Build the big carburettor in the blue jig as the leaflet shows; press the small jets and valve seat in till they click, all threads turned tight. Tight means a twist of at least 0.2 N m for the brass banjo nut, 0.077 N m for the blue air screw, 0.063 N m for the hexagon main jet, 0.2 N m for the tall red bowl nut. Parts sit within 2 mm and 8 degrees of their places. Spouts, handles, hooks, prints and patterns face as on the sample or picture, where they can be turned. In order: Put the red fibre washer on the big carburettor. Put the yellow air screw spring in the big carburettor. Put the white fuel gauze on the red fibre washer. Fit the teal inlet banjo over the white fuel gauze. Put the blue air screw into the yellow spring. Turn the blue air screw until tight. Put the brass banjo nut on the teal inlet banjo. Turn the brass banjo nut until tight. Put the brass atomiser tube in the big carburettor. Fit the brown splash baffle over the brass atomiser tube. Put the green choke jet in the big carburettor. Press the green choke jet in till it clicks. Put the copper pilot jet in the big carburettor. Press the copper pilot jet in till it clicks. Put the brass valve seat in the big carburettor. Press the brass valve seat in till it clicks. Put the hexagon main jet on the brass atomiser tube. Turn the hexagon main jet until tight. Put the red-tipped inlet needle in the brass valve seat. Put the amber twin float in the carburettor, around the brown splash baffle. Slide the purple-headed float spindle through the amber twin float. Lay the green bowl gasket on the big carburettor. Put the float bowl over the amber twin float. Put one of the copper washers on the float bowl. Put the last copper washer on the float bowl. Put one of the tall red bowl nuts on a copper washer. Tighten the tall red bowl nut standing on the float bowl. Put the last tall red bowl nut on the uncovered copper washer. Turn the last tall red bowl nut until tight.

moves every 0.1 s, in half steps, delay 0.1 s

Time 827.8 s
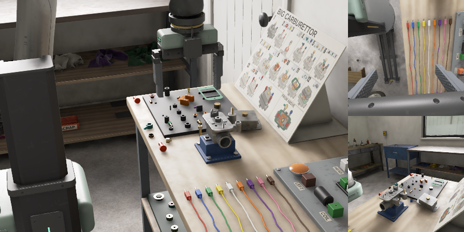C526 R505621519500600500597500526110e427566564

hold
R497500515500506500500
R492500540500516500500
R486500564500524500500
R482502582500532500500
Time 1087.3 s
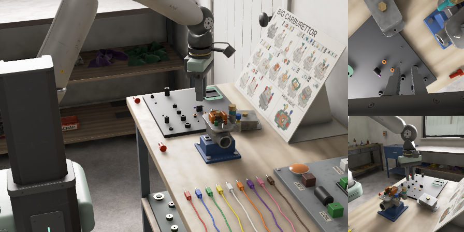C526 R515678635500600500471500404020e451576586

R486522550500464500500
R488522550500464500500
R488524550502464499500
R487526548500464500500e525518516
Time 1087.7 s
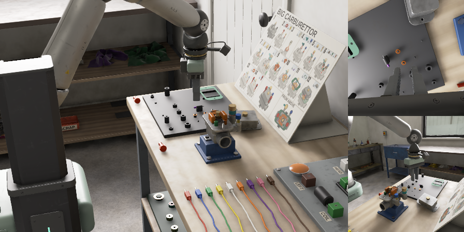C526 R512683646500600500498500400020e455580591

R488526545500464500500
R491528539500468500500
R493528524500478500500
R497524511500488500500
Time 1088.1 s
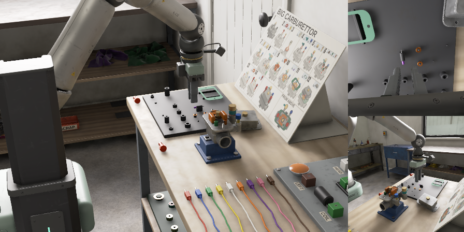C526 R510689655500600499523499403020e460584595

hold
R500504500
hold
hold
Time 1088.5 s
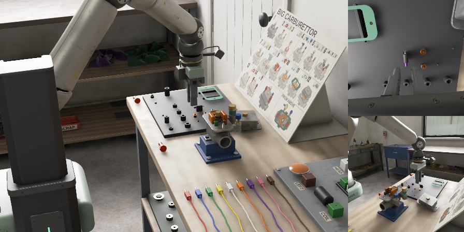C526 R509691656500600499527499404020e461585596

R501510497
R501520497
R502522499
R500514500
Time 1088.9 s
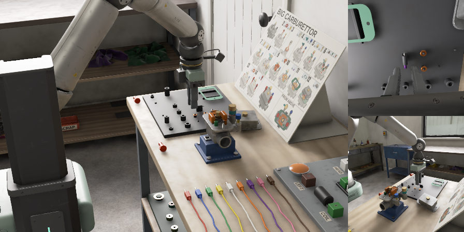C526 R510694656500600500526500404020e462586596

R500506500
hold
R500500500500500500496
hold
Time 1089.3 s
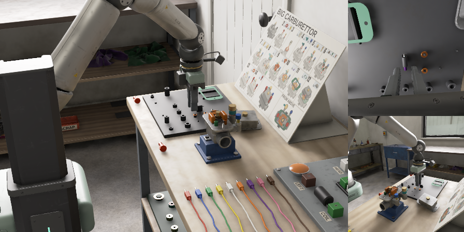C526 R510695656500600499526500404020e463587597

R500500500500500500496
R500500500500500500496
R500500500500500500496
hold
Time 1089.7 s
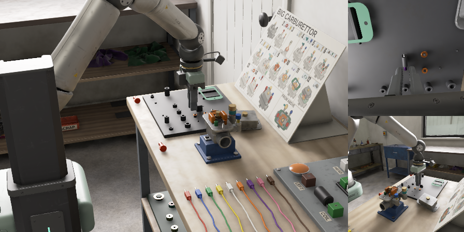C526 R510695656500600499526499404009e463587597

R500500500502500499497
hold
R500500500500500500500
hold
R500500500500500500497
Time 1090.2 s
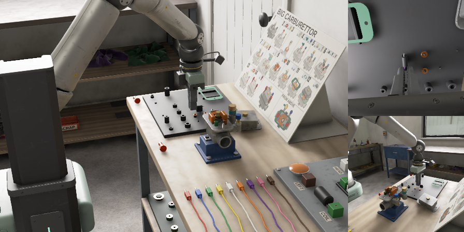C526 R510695656500600500526500404004e463586597

hold
hold
R497500499500500500506
R492500498
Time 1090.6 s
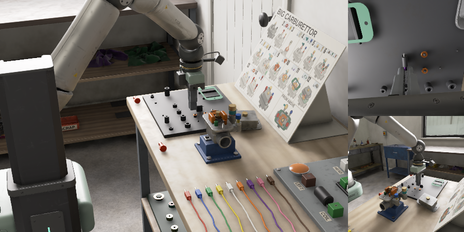C526 R510695656500600500526500404004e463586597

R486500496
R482500496
R479500495
R478500493
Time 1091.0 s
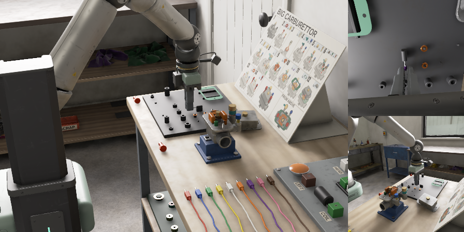C526 R506695655500600500526500404004e461585596

R481500494
R487498498
R493490499
R498480496498500501500
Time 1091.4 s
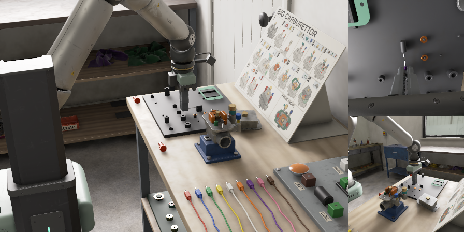C526 R503695654500600500526500404004e459583596

R503472485490500498500
R506470472481500494500
R505470454474500493500
R508470439468500492500
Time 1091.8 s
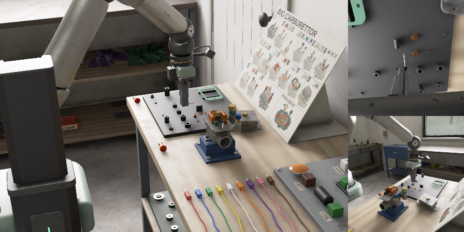C526 R503689650503600491526490404004e455581595

R509470432466500491500e484492499
R508472430465500489500
R511474426466500491500
R510474429466500491500
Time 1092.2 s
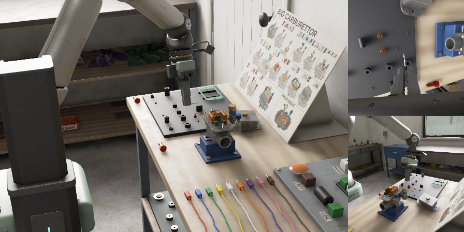C526 R505682634509594466525465410004e451579596

R510474429466500491500
R508474430465500489500
R508474430463500490500
R510474429466500491500
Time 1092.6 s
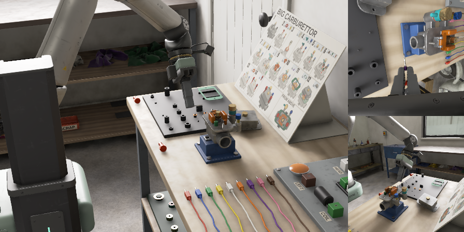C526 R507677619516581443521441422004e448578597

R509478432468500492500e502500499
R508482434468500492500e504502500
R506490447474500493500
R505496463481500494500
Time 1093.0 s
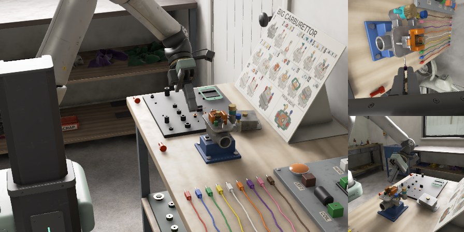C526 R509672604520564426517423438004e448578597

R504506478489500497500
R502512490495500498500
R499508498
R500504500
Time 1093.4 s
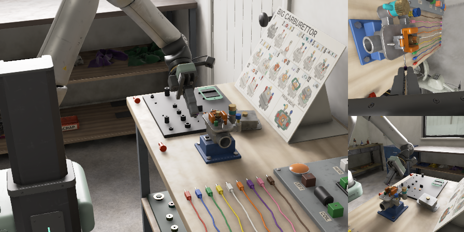C526 R510673600522558421515418444004e449579598

hold
hold
R504500503
R508500502
R510500502
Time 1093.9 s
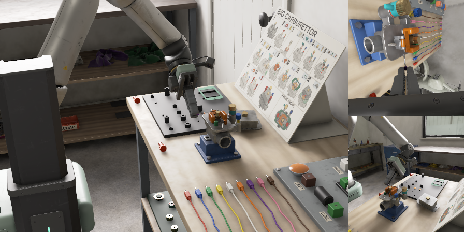C526 R510674600522558421515418444004e450580599

R507500501
R505500502
R505500502
R505500502
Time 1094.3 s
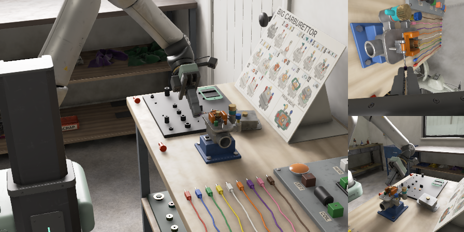C526 R512674600522558421515418444004e450580599

hold
R503500501
R505500502
hold
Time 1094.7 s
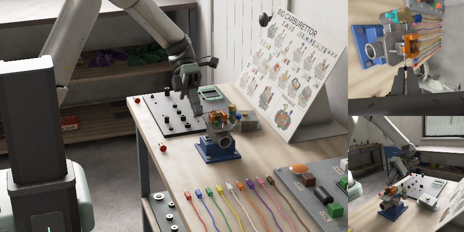C526 R513674601522558421515418444004e451581600

hold
hold
R504500503
R508500502
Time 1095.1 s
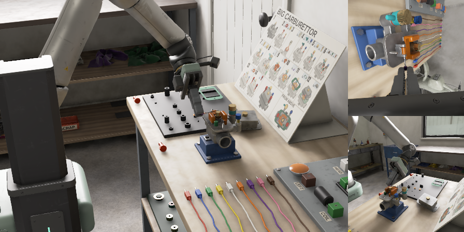C526 R513674601522558421515418444004e451581600

R514500504
R518500504
R515500503
R511500503
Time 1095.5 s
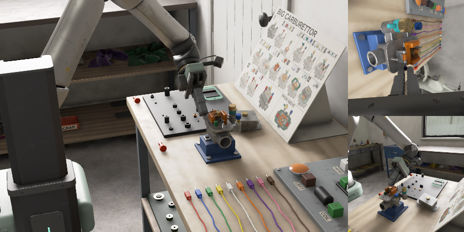C526 R516674602521558421515418444004e453582600

R505500502
R504500500
R503500501
R501500502500500500510
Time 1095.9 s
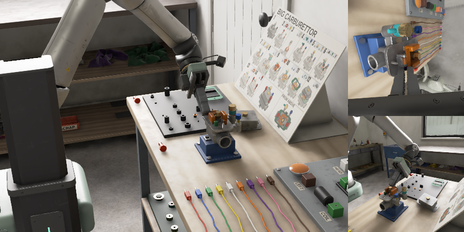C526 R518674602522558421515418444004e453582601

R499500503500500500505
hold
R500500500
hold
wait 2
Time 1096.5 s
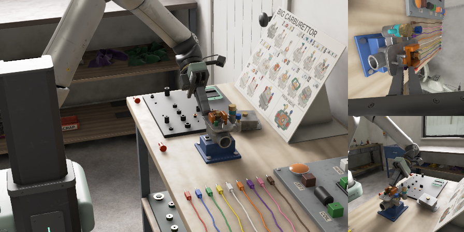C526 R518674602522558421515418444009e453582601

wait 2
R495488516
R492478532500502500500
R496474543507512496500
R502478546514524493500
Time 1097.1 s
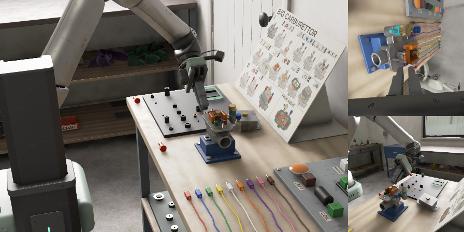C526 R517670607520558421514419443009e453582602

R507490551518528491500e519516510
R507504555519528490540e524522515
R508512557518530488540e524524519
R504514559518530488540
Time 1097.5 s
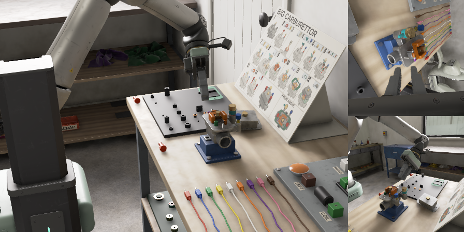C526 R518669618509568427494427432033e456586604

R506516558518528491526
R506518558518528491500
R506518558519528490500
R507516555519528490500
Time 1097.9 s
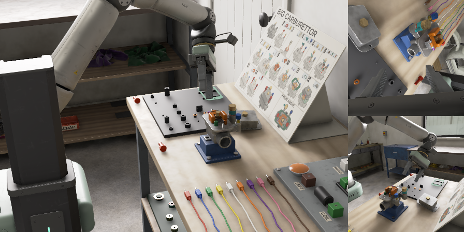C526 R519673631499577436473438426074e460591610

R507516555519528490500
R506516558518530488500
R505516556518530488500
R505516556519528490500
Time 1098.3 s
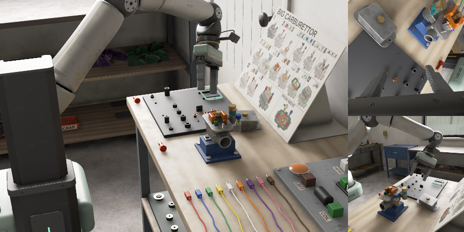C526 R520676644493585448452452427074e463596613

R506516558519528490500
R506518558519528490500e514520509
R506518558518528491500e513520507
R507516555519528490500
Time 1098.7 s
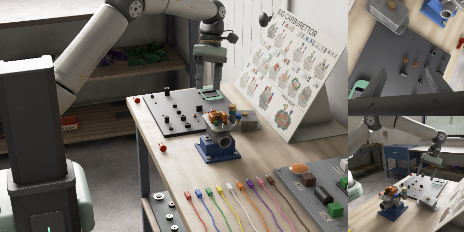C526 R522680657490592463433466434074e466601616

R506516558519528490500
R506516558519528490500
R506518558518528488500
R505516556518530488500
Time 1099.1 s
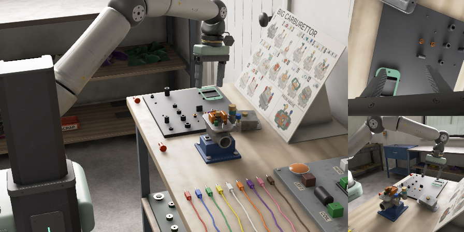C526 R523684669492597478418481446074e467604619

R505518556519530490500
R507520555519528490500
R506522549518526491500
R504524541516522492500
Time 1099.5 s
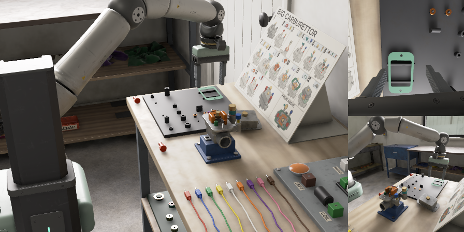C526 R524688682496600493407494464074e467606621

R502524526511514494500
R501520511505508497500
R501514502
hold
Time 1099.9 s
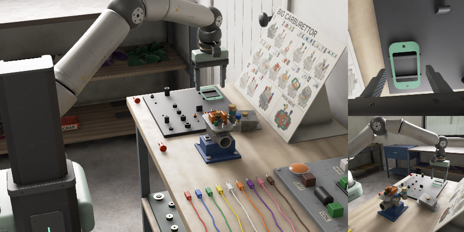C526 R525692686499600500404499474074e466607623

hold
hold
R500510500
R501520502
R501520502
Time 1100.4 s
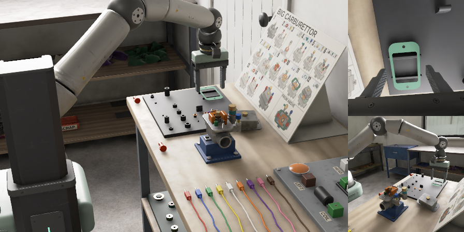C526 R525693686500600500404500474074e466608623

R500512500
R499506498
hold
hold
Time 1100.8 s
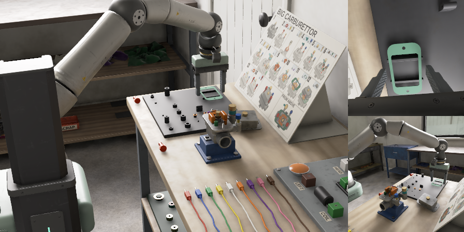C526 R525697686499600500404499473074e467609624

R500500500499500498484
hold
hold
R500500500500500500497
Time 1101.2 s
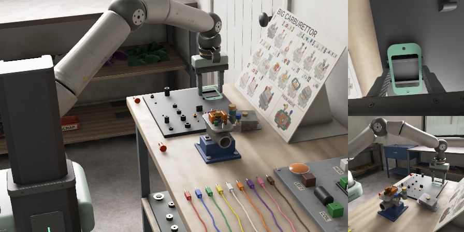C526 R525697686500600500404500474058e466609624

hold
hold
hold
hold
R502490499
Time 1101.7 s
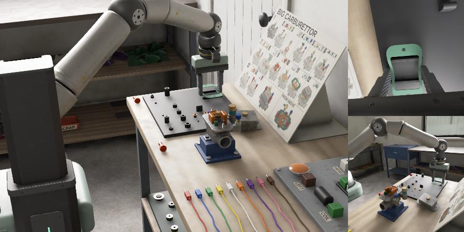C526 R525697686500600500404500474055e466609624

R502480495500500500503e502490487
R500474479
R500472462
R499464442501500502497
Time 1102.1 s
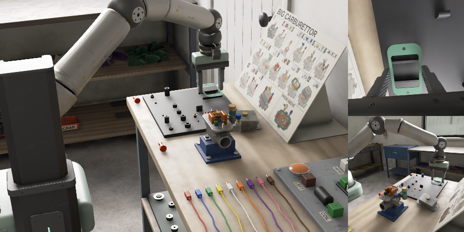C526 R525692683500600500404500474059e467606621

R499462421
R501462409500500500500
R500464405
R501464404
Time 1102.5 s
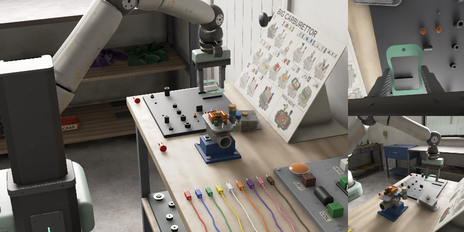C526 R525684666500600500404500474056e463594611

R500462402e478454437
R500462402
R500464402
R500464405
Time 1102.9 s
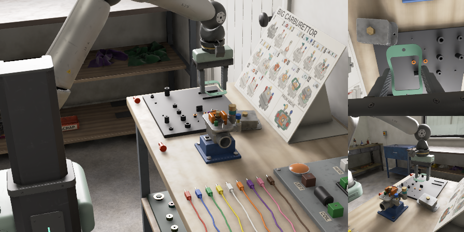C526 R525676644500600500404500474056e457584597

R501464404
R500464402
R501464404
R501464404
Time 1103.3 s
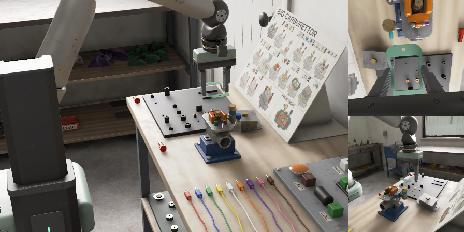C526 R525668623500600500404500474056e450576587

R501468404
R501480411
R500494423e488490468
R500512448
